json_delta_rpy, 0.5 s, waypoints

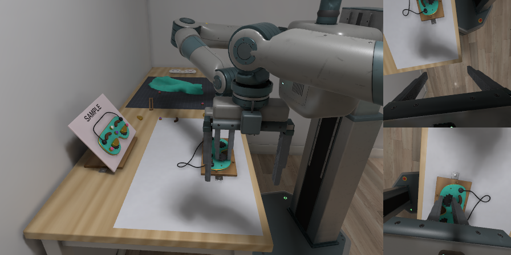R 412 136 37, 0 0 -100, 98 -20 0, 28. L 457 424 183, 0 0 -100, -97 24 0, 128. Base. Camera 621 823 516, -13 -88 -47, -99 15 0

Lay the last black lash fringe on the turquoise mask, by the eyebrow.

{"right": {"position": {"x": -0.4, "y": 0.2, "z": -5.9}, "grip": 0.00}, "left": {"position": {"x": 0.1, "y": 0.1, "z": 0.0}}}
